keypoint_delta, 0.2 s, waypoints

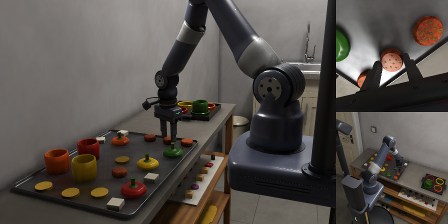R -9 433 1142, 1 100 0, -64 0 77, 43. Base. Camera 461, -1 28 96, 100 3 0

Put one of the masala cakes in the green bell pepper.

R500500500497501503503501496 B500500500
